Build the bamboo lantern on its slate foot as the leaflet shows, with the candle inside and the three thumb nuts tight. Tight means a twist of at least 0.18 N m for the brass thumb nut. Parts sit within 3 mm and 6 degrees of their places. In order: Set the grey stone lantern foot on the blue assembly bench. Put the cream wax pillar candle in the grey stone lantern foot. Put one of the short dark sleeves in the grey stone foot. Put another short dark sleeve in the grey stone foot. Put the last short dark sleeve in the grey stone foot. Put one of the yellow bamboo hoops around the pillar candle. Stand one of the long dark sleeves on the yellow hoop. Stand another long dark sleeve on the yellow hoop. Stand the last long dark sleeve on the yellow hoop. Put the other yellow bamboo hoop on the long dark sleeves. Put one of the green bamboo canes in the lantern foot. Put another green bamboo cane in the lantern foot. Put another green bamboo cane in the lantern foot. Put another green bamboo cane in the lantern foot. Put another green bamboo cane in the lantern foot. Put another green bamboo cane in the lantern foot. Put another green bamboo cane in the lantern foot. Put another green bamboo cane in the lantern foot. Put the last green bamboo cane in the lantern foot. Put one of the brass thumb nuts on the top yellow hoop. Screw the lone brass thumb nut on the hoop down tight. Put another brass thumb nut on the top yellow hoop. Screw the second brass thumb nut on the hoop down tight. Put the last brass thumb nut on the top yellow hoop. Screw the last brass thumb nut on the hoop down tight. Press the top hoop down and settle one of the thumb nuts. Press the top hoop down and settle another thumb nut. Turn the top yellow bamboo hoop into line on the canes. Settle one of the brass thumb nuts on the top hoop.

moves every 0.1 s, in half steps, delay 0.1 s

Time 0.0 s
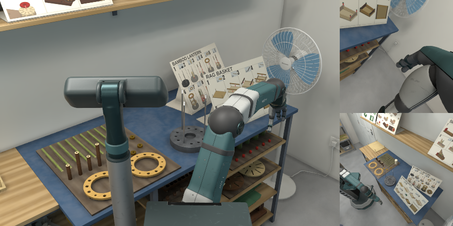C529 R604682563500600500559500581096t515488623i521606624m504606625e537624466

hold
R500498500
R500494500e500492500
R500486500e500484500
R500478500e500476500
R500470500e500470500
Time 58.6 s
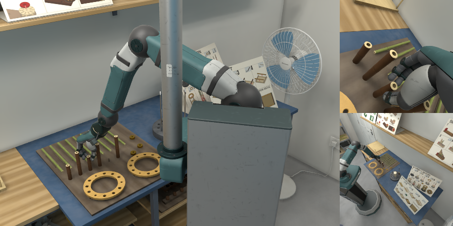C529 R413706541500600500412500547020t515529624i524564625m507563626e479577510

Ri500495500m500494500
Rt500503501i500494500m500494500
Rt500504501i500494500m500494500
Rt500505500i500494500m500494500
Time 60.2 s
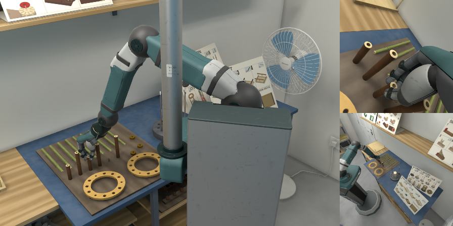C529 R413706541500600500412500547006t516534625i524555626m506554625e479577510

R500458500
R500448500
R500428500
R502408502
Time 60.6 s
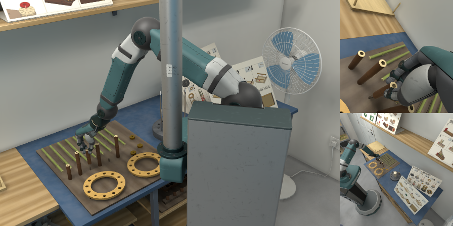C529 R413696541500600500412500547006t516534625i524555626m506554625e481571509

R515396511500504500500
R529398525500508500500
R550416544498512498500
R567436561500516498500t499510497
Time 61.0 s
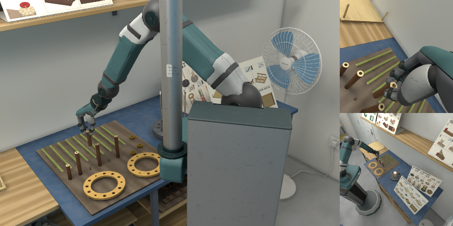C529 R417675544499600500413499550006t516534625i524555626m506554625e491556505

R577450570500520498500
R581454572500520500500
R584456574500522500500
R584458574500522498500
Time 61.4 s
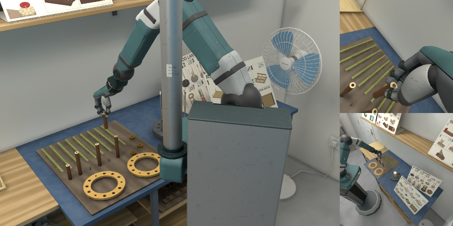C529 R433664559499600500421499562006t515534625i524555626m506554626e503547507

R584458576500522498500
R584458578500522498500
R586458576500522500500
R586458576500522500500
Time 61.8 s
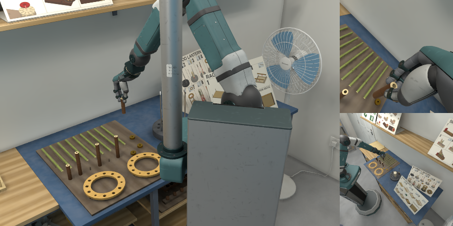C529 R449656574500600499433500574006t515534625i524555626m506554626e514542509

R586458576500522498500
R586458576500520498500
R586458576502520500500
R586458574502522500500
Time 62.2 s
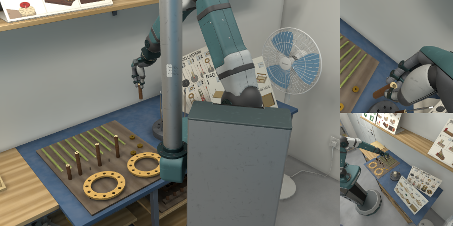C529 R467647590500600499445500584006t515534625i524555626m506554626e522539510

R581460570500520500500
R571466563500518498500
R552490546500512500500
R533510528500508500500
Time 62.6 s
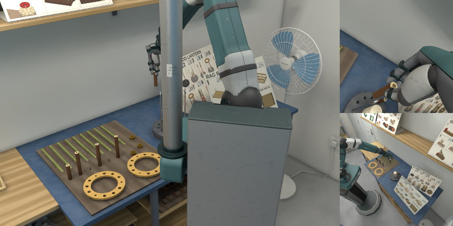C529 R482639603500600499457500590006t515534625i524555626m506554626e529538512

R519512515
hold
R504502500
hold
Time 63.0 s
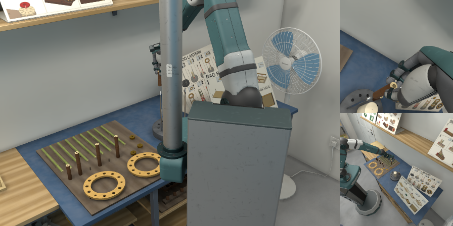C529 R485641606500600500460500591006t515534625i524555626m506554626e530539514

hold
R500504500
R500508502
R500510502
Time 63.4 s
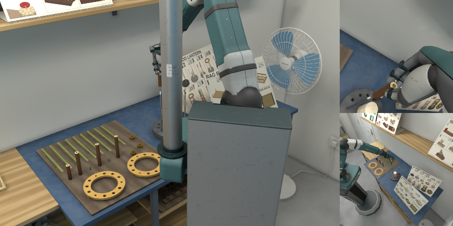C529 R485642606500600500460500591006t515534625i524555626m506554626e530539515

R500512502
R500512500
R500510500
R502510500
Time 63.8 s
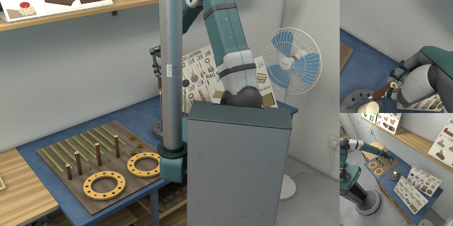C529 R485644606500600500460500591006t515534625i524555626m506554626e529540516

R502510500
R500512500
R500512500
R500510500
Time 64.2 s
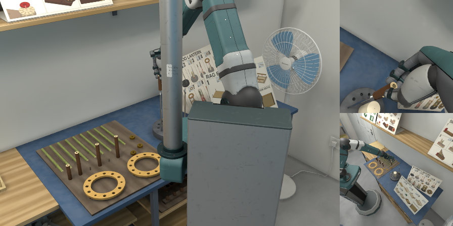C529 R485647606500600500460500591006t515534625i524555626m506554626e528541517

R500510500
R500510500
R500512500i498493497
R502510500
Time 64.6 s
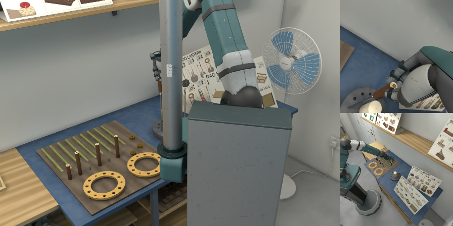C529 R485649606500600500460500591006t515534625i524555626m506554626e528541518

R502510500
hold
R500502500
Rt500507498i499496499m501497499
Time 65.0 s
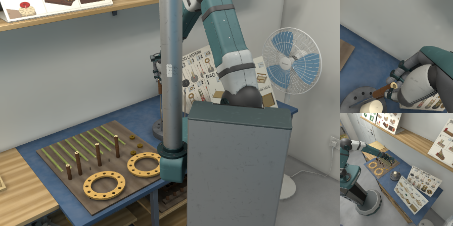C529 R485651606500600500460500591006t515534625i524555625m506554626e528542519

R500500500
R500502500
R500514500502498500500t500506498i499496498
R500528498502496498500m500497499
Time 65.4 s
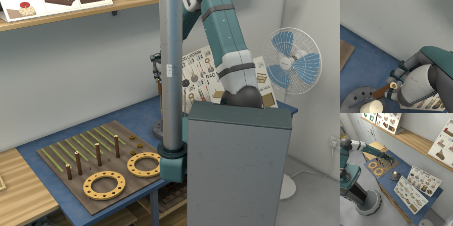C529 R485651606500600500460500591006t515533625i524555626m507555626e528542519

R500532498504490494500t500505499i499497499
R500530498508484492500
R498528496511478487500
R498528494513474485500
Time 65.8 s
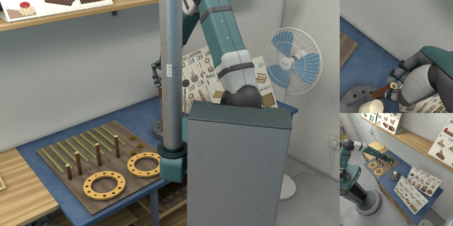C529 R485658606505600504452499587007t515533625i524555626m507555626e526544522

R498530496515472483500
R498532496515470483500
R498530496515470483500
R498530496515472483500
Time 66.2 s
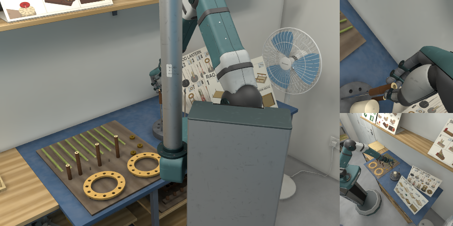C529 R485664606515597517434497575007t515533625i524555626m507555626e524547524

R498532496515472481500
R498534496515472481500
R500540496515476483500
R500550496513480487500
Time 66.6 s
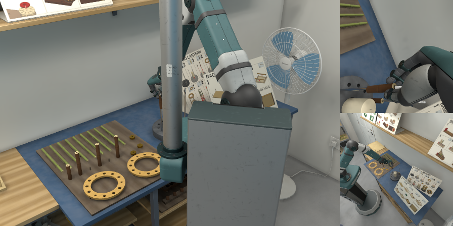C529 R484671606522592532420499560007t515533625i524555626m507555626e522550527

R500564498508488492500
R500574498
R500578500t501506498i499497499
R502576500
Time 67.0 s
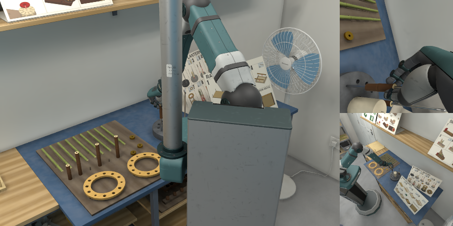C529 R484685605524589538415500553008t515533625i524555626m507555627e518558533

R502566500
R500554498
R500538498
R502524500
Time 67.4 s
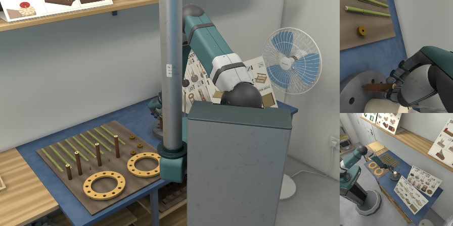C529 R484698605524589538416500554008t515533625i524556626m507555627e515568539

R502512500
hold
hold
Rt501506499m499496498
Rt501504499i500498499m499497498
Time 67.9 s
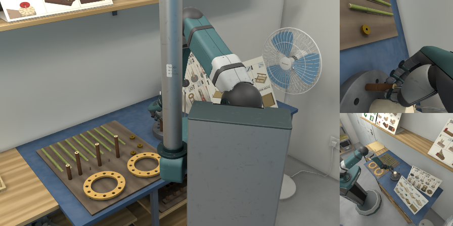C529 R484700605524589538416500554008t515533625i524556626m507555627e514571540

Rt500502500i500499500m500499500
Rt500499500i500501500m501501500
Rt500497500i500503500m501504500
Rt500495500i500505500m500505500
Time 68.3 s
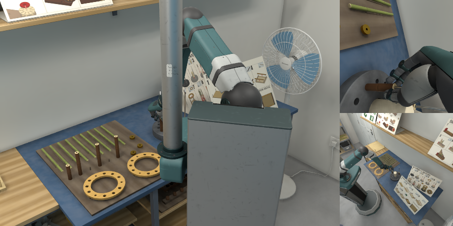C529 R484700605524589538416500554010t515532625i524557626m507556627e514571540

Rt500491500i500514500m500514499
Rt500495500i499510500m499511499
Rt500499500m499506499
Ri500500499
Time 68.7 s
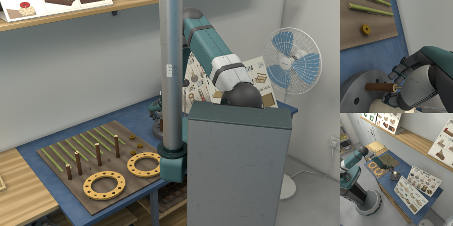C529 R484700605524589538416500554029t515525625i524568626m507569626e514571540

hold
Ri500499500m500499500
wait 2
R500480500
R500460500
R500442498
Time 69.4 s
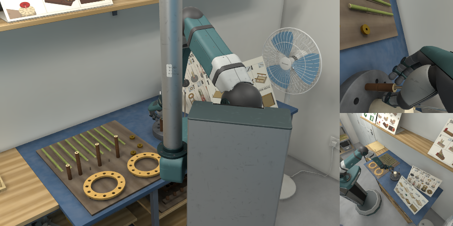C529 R484699606524589538416500554026t515526625i524567626m506568626e514570540

R496432496
R475438477498498502500
R452456456494496506500
R431478439490494506500
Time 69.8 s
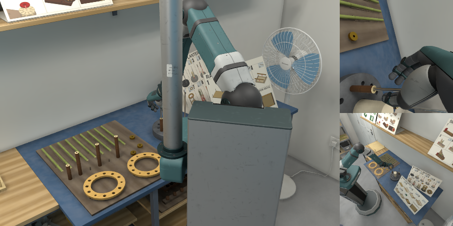C529 R482686604523590538415499553026t515526625i524567626m506568626e516560534

R419494430490492508500
R414502424488492509500
R412504422488492509500
R412504422488492509500
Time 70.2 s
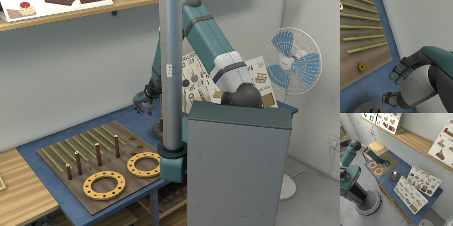C529 R466683589516593533413498549026t515526625i524567626m506568626e510556526

R410504422488492509500
R410502424488494509500
R412502422488494509500i500501500
R412504420486492507500
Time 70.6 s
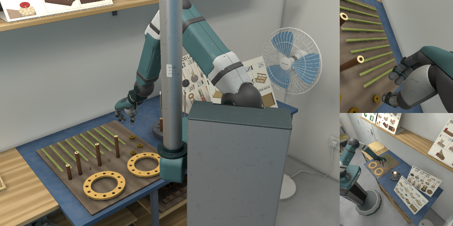C529 R448684573509596525410497544026t515526625i524567626m506568626e502557520

R410504420486492505500
R410502422488494505500
R412502422488494507500
R412504420488494505500
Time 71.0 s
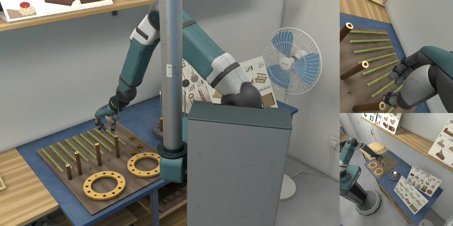C529 R429685557504598517408497540026t515526625i524568626m506568626e493559512

R412504420486496505500t500499500m500501500
R410502422486496503500
R412504422488496503500
R419506428488498503500
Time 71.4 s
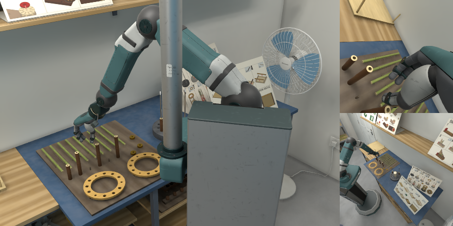C529 R411686540502600508407499537027t515526625i524568626m506568626e485563505

R429510435490498502500
R452522456494498502500
R477530477
R494522490498500502500
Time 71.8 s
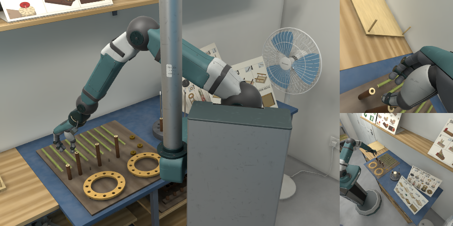C529 R397689528501600501406500535028t515525625i524568626m506569626e479569500

hold
hold
R500498500500500500500
R500500500
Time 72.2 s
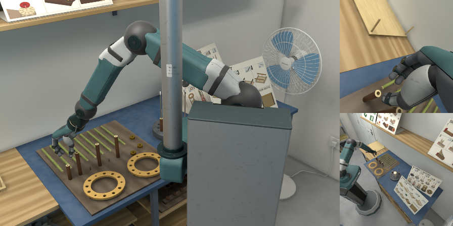C529 R396691526500600500406500535028t515525625i524568626m506569626e477571500

R500504500
R500520500
R500538502
R500554502
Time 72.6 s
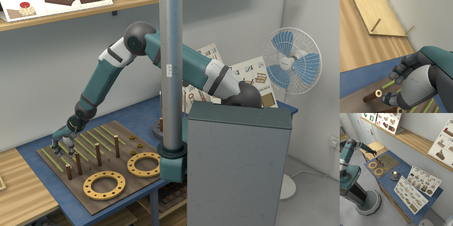C529 R395693526500600500406500535028t515525625i524568626m506569626e477573500

R500558500
R500548500
R500532500
R502516500
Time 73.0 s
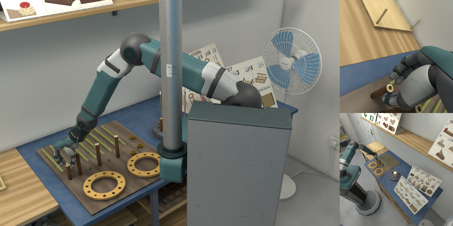C529 R395704527500600500406500535028t515525625i524568626m506569626e473581501

R502506500
hold
Rt500507500i500494500m500494500
hold
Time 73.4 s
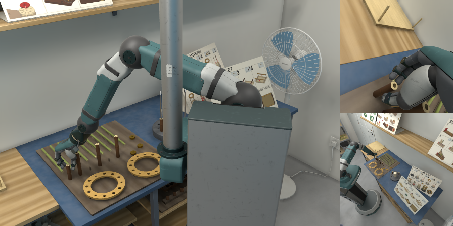C529 R395707527500600500406500535028t515525625i524568626m506569626e473583502

Rt500507500i500494500m500494500
Rt500507500i500494500m500494500
Rt500506500i500494500m500494500
Rt500506500i500494500m500494500
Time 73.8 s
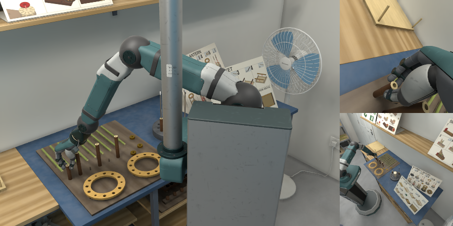C529 R395706527500600500406500535013t515533625i524561626m506561626e473583502

Rt500502499i500499499m500494499
Rt501507498i499497499m500498499
Rt501511496i499495498m500497498
Ri499495499m500499499
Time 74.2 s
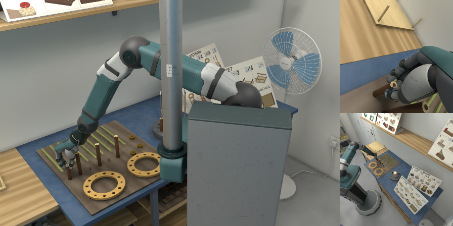C529 R395706527500600500406500535008t515534625i524559626m506557626e473583502

Rt500509497m500498498
Rm500497498
Rt500507498i499494498m500496498
hold
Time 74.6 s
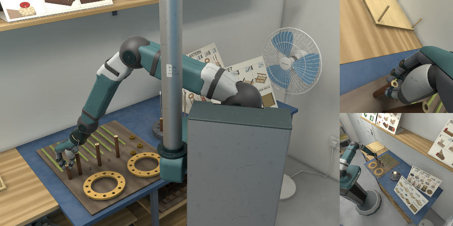C529 R395706527500600500406500535007t515537625i524559626m507558625e473583502

Rt500508498
hold
hold
R500486500t501509497
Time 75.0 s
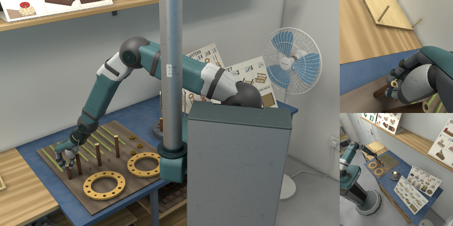C529 R395706527500600500406500535007t515536625i524558626m507558625e473583502

R500470500
R500458500t501510497
R500450500
R502432500
